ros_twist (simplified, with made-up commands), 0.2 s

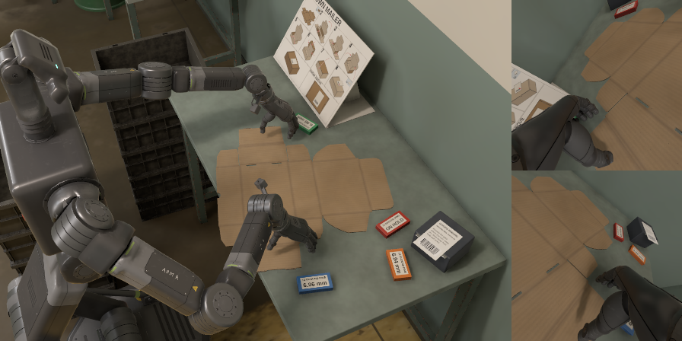R 497 -193 40, -17 3 -98, 97 -17 -17, 93, tips 15 -8 124, 21 99 126, 4 101 125, -12 102 122, -28 101 104. L 654 215 40, -14 8 -99, -86 49 17, 73, tips 15 -3 125, 21 -91 125, 4 -91 125, -12 -91 122, -27 -89 109. Base. Camera 72 -1005 1415, 25 60 -76, 91 -41 -3

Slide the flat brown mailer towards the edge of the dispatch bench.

right_twist: {linear: {x: 0.005, y: 0.003, z: -0.001}, angular: {x: 0.00, y: 0.00, z: 0.02}}
right_gripper: {position: 0.093}
right_thumb: {thumb_x: 0.000, thumb_y: 0.000, thumb_z: 0.000}
right_index: {index_x: 0.000, index_y: 0.000, index_z: 0.000}
right_middle: {middle_x: 0.000, middle_y: 0.000, middle_z: 0.000}
right_ring: {ring_x: 0.000, ring_y: 0.000, ring_z: 0.000}
right_little: {little_x: 0.000, little_y: 0.000, little_z: 0.000}
left_twist: {linear: {x: -0.005, y: -0.017, z: -0.003}, angular: {x: 0.20, y: -0.06, z: 0.44}}
left_gripper: {position: 0.073}
left_thumb: {thumb_x: 0.000, thumb_y: 0.000, thumb_z: 0.000}
left_index: {index_x: 0.000, index_y: 0.000, index_z: 0.000}
left_middle: {middle_x: 0.000, middle_y: 0.000, middle_z: 0.000}
left_ring: {ring_x: 0.000, ring_y: 0.000, ring_z: 0.000}
left_little: {little_x: 0.000, little_y: 0.000, little_z: 0.000}
cmd_vel: {linear: {x: 0.000, y: 0.000}, angular: {z: 0.00}}
